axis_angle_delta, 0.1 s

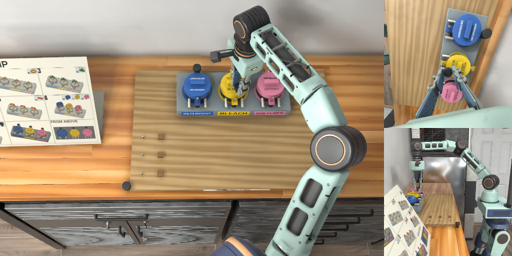R 577 31 159, -1 0 -100, 90 43 -1, 25. Base. Camera -56 187 1239, 42 -1 -91, -1 -100 1

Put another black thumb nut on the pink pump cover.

position: 3.2 -4.1 0.4; rotation: 0.01 0.00 1.00 16.8; gripper: 1.6
